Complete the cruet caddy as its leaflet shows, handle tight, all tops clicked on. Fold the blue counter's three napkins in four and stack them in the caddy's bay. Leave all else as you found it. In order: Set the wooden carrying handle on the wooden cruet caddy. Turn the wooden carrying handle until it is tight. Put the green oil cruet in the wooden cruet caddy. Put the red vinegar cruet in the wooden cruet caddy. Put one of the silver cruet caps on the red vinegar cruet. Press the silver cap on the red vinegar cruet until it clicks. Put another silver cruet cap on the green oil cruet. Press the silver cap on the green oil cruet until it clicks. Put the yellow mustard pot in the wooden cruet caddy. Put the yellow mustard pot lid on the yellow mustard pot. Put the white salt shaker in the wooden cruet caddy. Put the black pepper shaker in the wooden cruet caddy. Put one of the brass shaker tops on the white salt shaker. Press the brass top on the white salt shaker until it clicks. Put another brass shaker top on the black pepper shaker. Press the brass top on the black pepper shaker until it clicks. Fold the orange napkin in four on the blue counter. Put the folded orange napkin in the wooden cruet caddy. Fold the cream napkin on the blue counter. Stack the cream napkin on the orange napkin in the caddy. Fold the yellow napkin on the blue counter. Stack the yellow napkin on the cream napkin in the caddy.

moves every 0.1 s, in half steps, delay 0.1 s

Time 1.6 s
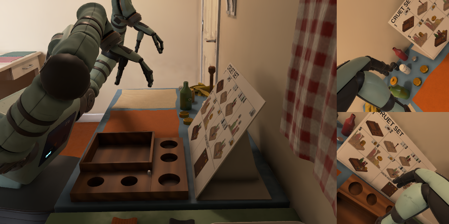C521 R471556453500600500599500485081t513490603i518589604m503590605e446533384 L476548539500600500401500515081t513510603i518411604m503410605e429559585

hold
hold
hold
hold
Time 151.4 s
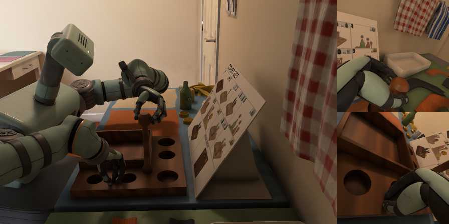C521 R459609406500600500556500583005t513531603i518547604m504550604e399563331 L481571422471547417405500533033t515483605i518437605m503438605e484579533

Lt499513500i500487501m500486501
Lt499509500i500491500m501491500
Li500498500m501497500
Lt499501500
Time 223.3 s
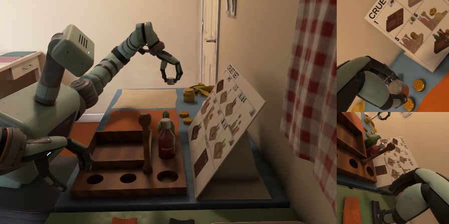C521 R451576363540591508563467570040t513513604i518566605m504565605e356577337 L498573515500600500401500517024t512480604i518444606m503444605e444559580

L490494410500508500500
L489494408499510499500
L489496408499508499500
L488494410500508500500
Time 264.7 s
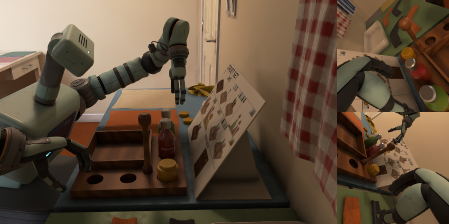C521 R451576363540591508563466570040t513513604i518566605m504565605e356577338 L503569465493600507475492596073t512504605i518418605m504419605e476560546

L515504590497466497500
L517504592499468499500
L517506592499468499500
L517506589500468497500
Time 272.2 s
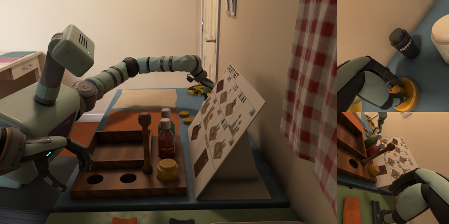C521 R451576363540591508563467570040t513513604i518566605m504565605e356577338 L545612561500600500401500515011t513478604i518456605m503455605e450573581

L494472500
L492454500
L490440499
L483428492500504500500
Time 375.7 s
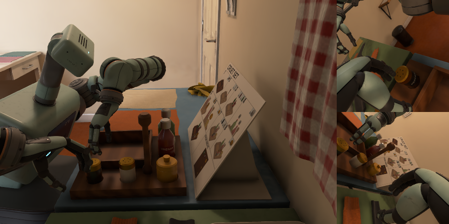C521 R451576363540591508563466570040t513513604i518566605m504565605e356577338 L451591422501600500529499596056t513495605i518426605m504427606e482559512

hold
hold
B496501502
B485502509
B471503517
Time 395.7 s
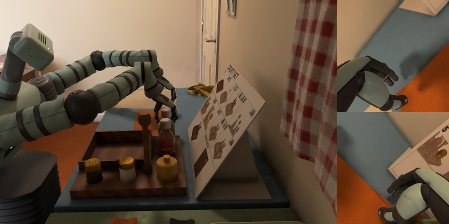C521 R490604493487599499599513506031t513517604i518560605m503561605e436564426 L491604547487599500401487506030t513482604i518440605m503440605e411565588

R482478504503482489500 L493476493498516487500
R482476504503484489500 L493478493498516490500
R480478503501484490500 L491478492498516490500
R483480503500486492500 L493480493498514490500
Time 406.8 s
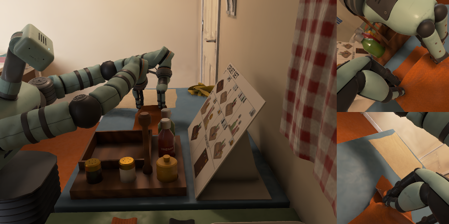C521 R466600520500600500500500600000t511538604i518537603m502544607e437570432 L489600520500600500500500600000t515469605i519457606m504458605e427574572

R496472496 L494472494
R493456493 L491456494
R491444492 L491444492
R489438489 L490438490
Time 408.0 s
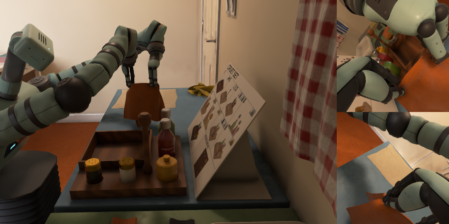C521 R458572505501600500500500600000t511538604i518537603m502544607e433554418 L481572506500600500500500600000t515469605i519457606m504458605e429562563

R474480441 L474480441i497514493
R475482439 L475482442
R475484442 L474484441
R477488444 L475486445i499515493
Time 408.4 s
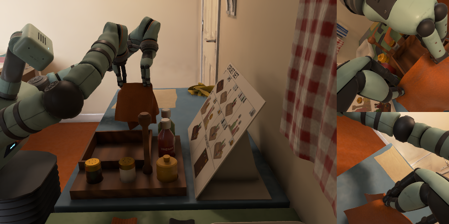C521 R453568493501600500500500600000t511538604i518537603m502545607e432553405 L475568493500600500500500600000t515468605i517456606m504458605e430559557

R478490445 L477490447
R481492448 L480492446
R481494448 L482496449
R482496449 L484498451
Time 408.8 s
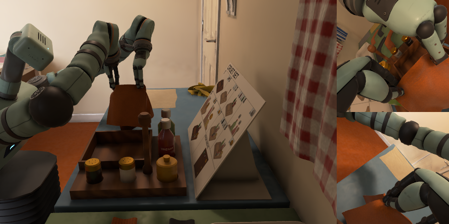C521 R448567481501600500500500600000t511538604i518537603m502545607e429553393 L471567481500600500500500600000t514468605i516456606m504458605e432558551

R485498452 L484498451
R487498456 L484498454
R487500459 L487500459
R488500469e486502472 L490498470
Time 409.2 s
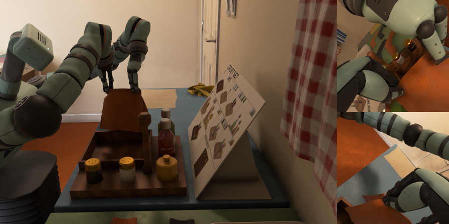C521 R445567470501600501500500600000t511538604i518537603m502545607e425555384 L468567470500600500500500600000t514468605i516456606m504458605e433557544

R493498479 L491498480
L494498492
R497498500499500501500
R499498501
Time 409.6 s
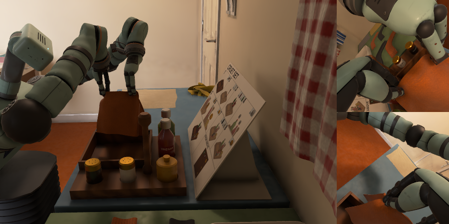C521 R444567466500600500500500600000t511538604i518537603m502545607e424554381 L467567466500600500500500600000t514468605i516456606m504458605e433557542

hold
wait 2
L497496503
R497496503
hold
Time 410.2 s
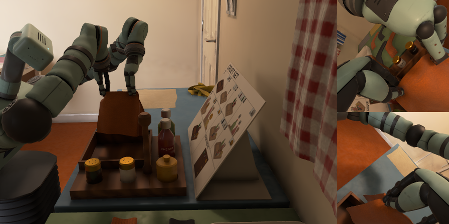C521 R444567466500600500500500600000t511538604i518537603m502545607e424554382 L467567466500600500500500600000t514468605i516456606m504458605e433557543

hold
R499498501
hold
hold
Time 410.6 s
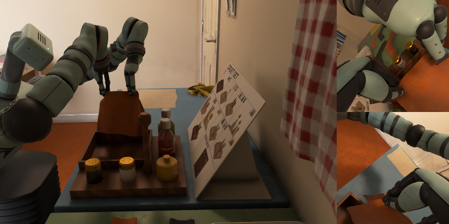C521 R445567466500600500500500600000t511538604i518537603m502545607e424554382 L467567466500600500500500600000t514468605i516456606m504458605e433557543

hold
hold
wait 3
R493496493500500497500 L494494494500500497500
R490494485 L489490486500500494500
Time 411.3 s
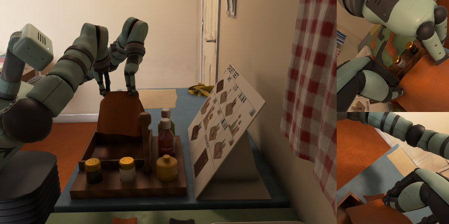C521 R444567466500600500500500600000t511538604i518537603m502545607e423554381 L467567466500600500500500600000t514468605i516456606m504458605e433556542

R487494479500500494500 L484486479500500492500
R486498480500500494500 L483486478501500490500
R487502482500500494500 L483488480500500492500
R490506485500500492500 L487492485498500490500
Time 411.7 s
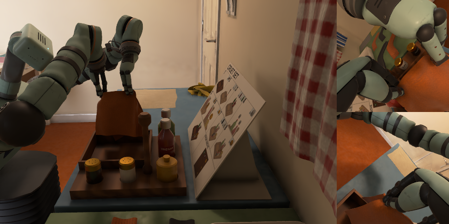C521 R442567462504600500500500600000t511538604i518537603m502545607e421555376 L464565461507600500500500600000t514468605i516456606m504458605e433554540

R491508489500500492500 L487494490498500490500
R491510492499500493500 L487496493498500490500
R493514496499500493500 L489498497501500490500
R494516497500498492500 L489498500500500492500
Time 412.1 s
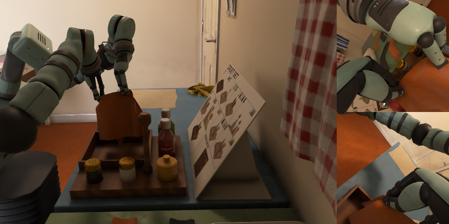C521 R441570459510599500500500600000t511538604i518537603m502545607e419556373 L462565459514599500500500600000t514468605i516456606m504459605e432554541

R496516499500498492500 L490500502500500492500
R494516500501500493500 L492500500500500492500
R494516500501500493500 L490500499500500492500
R496514499499500493500 L490500499500500492500
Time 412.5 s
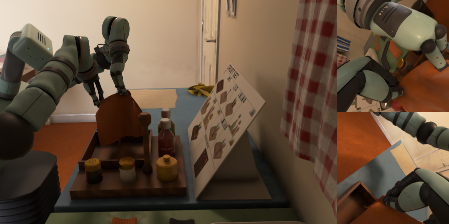C521 R440574458516599501499500600000t511538604i518537603m502545607e418558370 L461565459521598500499500600000t514468605i516456606m504459605e432554543

R497512500499500493500 L492498500499500493500
R497510500 L492498500500500494500
R496506501500500497500
hold
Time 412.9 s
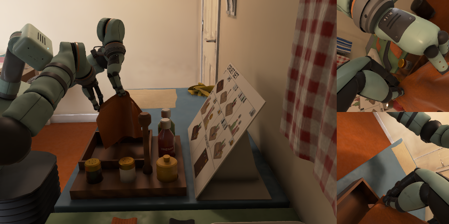C521 R440578458520598500499500600000t511538604i518537603m502545607e417560369 L460566458526597500499500600000t514468605i516456606m504459605e432554544

hold
hold
hold
hold
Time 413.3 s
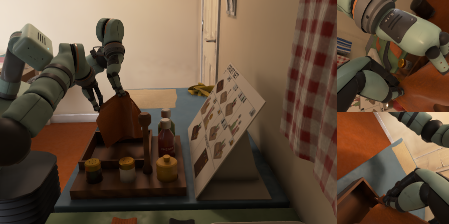C521 R440578458521598500499500600000t511538604i518537603m502545607e417560369 L460566458525597500499500600000t514468605i516456606m504459605e432554544

hold
hold
hold
hold
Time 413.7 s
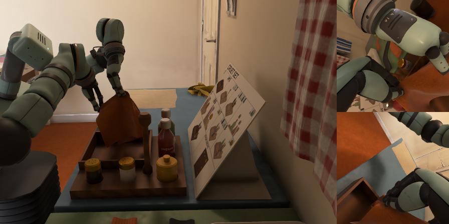C521 R440578458521598500499500600000t511538604i518537603m502545607e417560369 L460566458525597500499500600000t514468605i516456606m504459605e432554544

hold
hold
hold
hold
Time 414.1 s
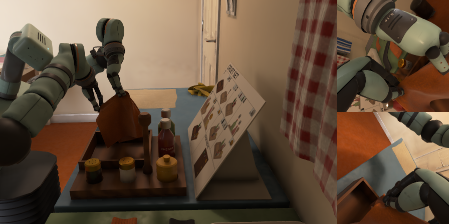C521 R440578458521598500499500600000t511538604i518537603m502545607e417560369 L460566458525597500499500600000t514468605i516456606m504459605e432554544

hold
hold
hold
hold
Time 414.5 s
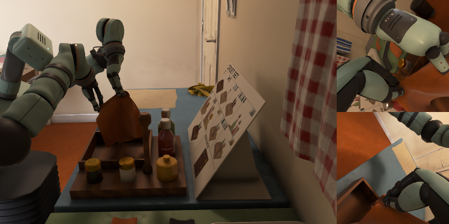C521 R440578458521598500499500600000t511538604i518537603m502545607e417560369 L460566458525597500499500600000t514468605i516456606m504459605e432554544

hold
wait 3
R500500500500500497500
R501504501501500493500
R503506503500500492500
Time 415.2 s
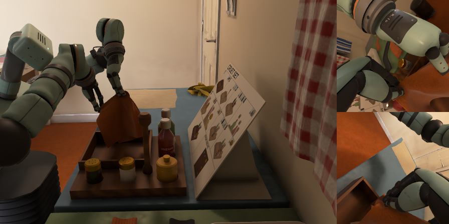C521 R441578458523597501499500600000t511538604i518537603m502545607e417560369 L460566458525597500499500600000t514468605i516456606m504459605e432554544

R503506503498500490500
R503506503500500489500
R501506501501500490500
R503506500500500492500
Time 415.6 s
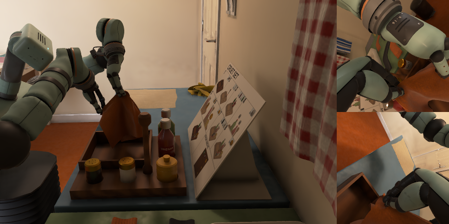C521 R442580458530595501499500600000t511538604i518537603m502545607e417561368 L460566458525597500499500600000t514468605i516456606m504459605e432554544

R504508501498500490500
R506508503498500490500
R504506501501500490500
R504504501501500490500 L497496503
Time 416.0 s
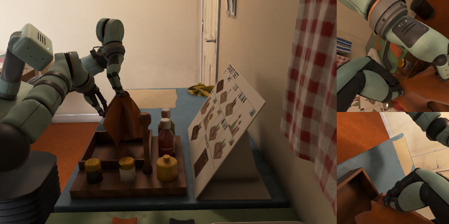C521 R444582459537593500499500600000t511538604i518537603m502545607e417562367 L460566458525597500499500600000t514468605i516456606m504459605e432554544

R504504501500500492500
R506504503500500492500
R506504503498500490500
R504504501498500490500
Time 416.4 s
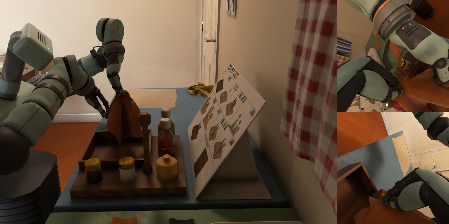C521 R446584459544590500499500600000t510538604i518537603m502545607e417563367 L460566458525597500499500600000t514468605i516456606m504459605e432554544

R501504501501500493500
hold
R499498501
R499498501499500499500
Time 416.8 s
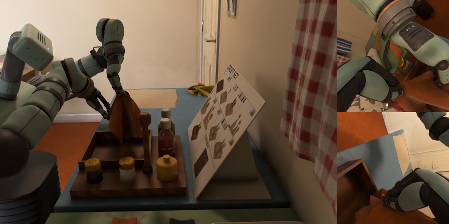C521 R447584459547588501499500600000t510538604i518537603m502545607e417564366 L460566458525597500499500600000t514468605i516456606m504459605e432554544

hold
hold
hold
hold
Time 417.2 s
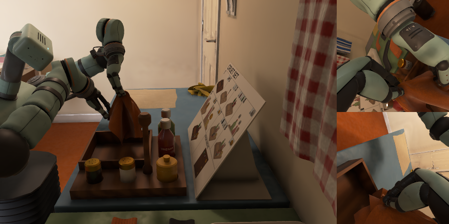C521 R447584459547588500499500600000t510538604i518537603m502545607e417564367 L460566458525597500499500600000t514468605i516456606m504459605e432554544

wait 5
R499496501
R496492501501500504500 L499496501
R493488501500500508500 L501494501499500504500
R492486503499500510500 L503492503499500507500
R492484503499500510500 L501494504501500507500
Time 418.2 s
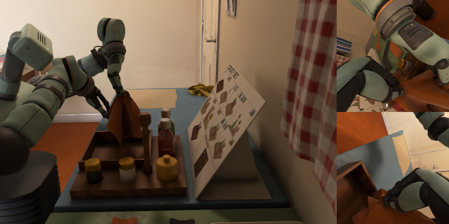C521 R446583459542591500499500600000t510538604i518537603m502545607e417563367 L460565458523597500500500600000t514468605i516456606m504459605e432554543

R492482503500500511500 L501494504501500507500
R490482502500500511500 L503492503499500507500
R493482501500500511500 L503494503499500507500
R494482503500500511500 L504496504500500506500
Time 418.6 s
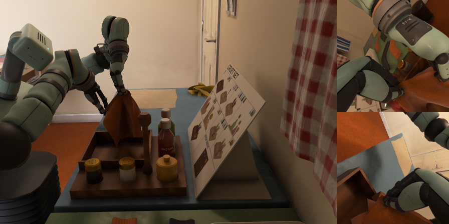C521 R444579459534594500499500600000t511538604i518537603m502545607e418561369 L461565459517599500500500600000t514468605i516456606m504459605e432554542

R494482503500500511500 L504496504500500506500
R494480503500500511500 L504494504500500506500
R496478501500502511500 L504494504500500506500
R496478501500500511500 L504496504500500506500
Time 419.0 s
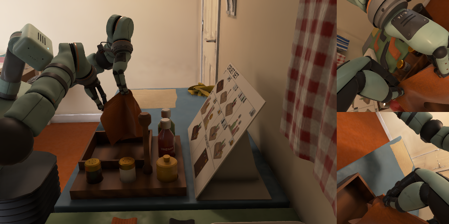C521 R443576459525597500500500600000t510538603i518537603m502545607e418559370 L463564459513599500500500600000t514468605i516456606m504459605e432554541

R497478503500500511500 L504496504500500506500
R499478504500500511500 L506496506500500506500
R499476504499500513500 L504496504500500506500
R497472506500500514500 L504496504500500506500
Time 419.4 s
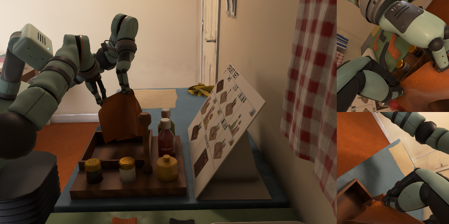C521 R443571460516599500499500600000t510538603i518537603m502545607e419557373 L464564460508600500500500600000t514468605i516456606m504459605e432554540

R499470507502500513500 L504494504500500506500
R500468506500500511500 L504496504500500506500
R503468506499500513500 L504496504500500506500
R504468504499500513500 L504496504500500506500
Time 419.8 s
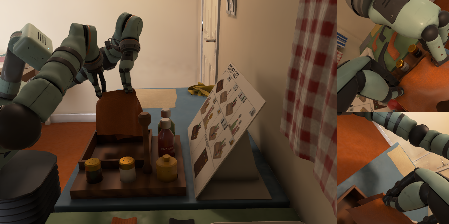C521 R443565461506600500499500600000t510538603i518537603m502545607e421554377 L465564461503600500500500600000t514468605i516456606m504459605e433554538

R504474504500500511500 L504496504499498504500
R503480506501500507500 L501496504500500503500
R501488501
L497498500500500500500
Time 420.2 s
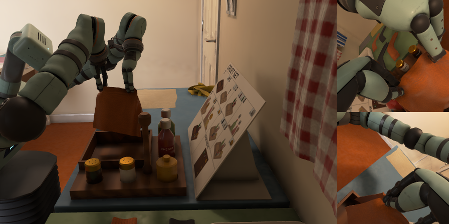C521 R444561461500600500499500600000t510538603i518537603m502545607e422552380 L466564461500600500500500600000t514468605i516456606m504459605e433554537

L497498500
hold
hold
hold
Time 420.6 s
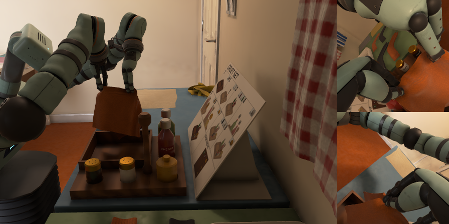C521 R444561461500600500499500600000t510538603i518537603m502545607e422552379 L466564461500600500500500600000t514468605i516456606m504459605e433554537

hold
hold
hold
hold
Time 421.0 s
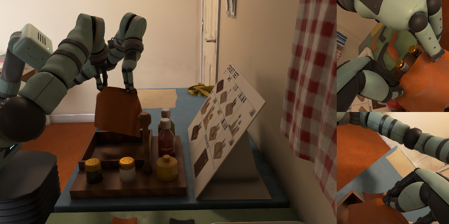C521 R444561461500600500499500600000t510538603i518537603m502545607e422552379 L466564461500600500500500600000t514468605i516456606m504459605e433554537

hold
hold
R497496503
hold
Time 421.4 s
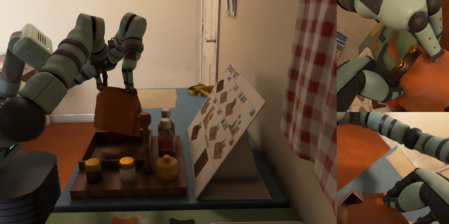C521 R444561461500600500499500600000t510538603i518537603m502545607e422552380 L466564461500600500500500600000t514468605i516456606m504459605e433554537

hold
hold
hold
hold
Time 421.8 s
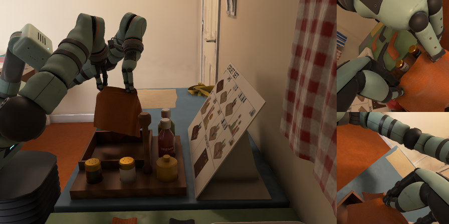C521 R444561461500600500499500600000t510538603i518537603m502545607e422552380 L466564461500600500500500600000t514468605i516456606m504459605e433554537

R502498513 L502496513
R506498525 L506496525
R510498541 L510496541
R513496552 L513494555
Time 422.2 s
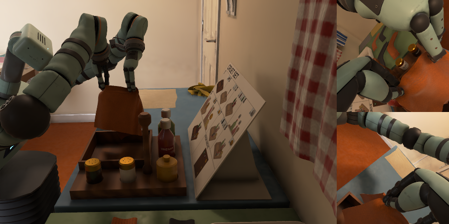C521 R446561466500600500499500600000t510538603i518537603m502545607e424552384 L468563466500600500500500600000t514468605i516456606m504459605e433555540

R515498559e522492552 L515494559e496502533
R515500559 L515496559
R515504556 L513500558
R513510555 L513506555
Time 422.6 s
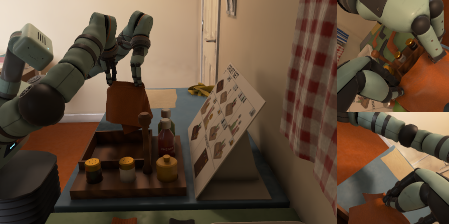C521 R449562479500600500499500600000t510538603i518537603m502545607e428550395 L472563479500600500500500600000t514468605i516456606m504459605e431556549

R513516552 L515512554
R513522549 L513518549
R510528544 L510522544
R509530539 L508526541501500501500
